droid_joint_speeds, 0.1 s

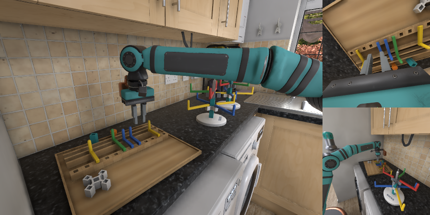R joints -42 19 67 -2 91 38, 654 529 136, 5 0 -100, -8 100 0, 22. Base. Camera 132 698 363, 85 -43 -31, -46 -89 -2

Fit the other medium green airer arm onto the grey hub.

[-0.12, 0.18, -0.05, 0.02, -0.08, -0.10, 0.80, 0.000, 0.000, 0.00]
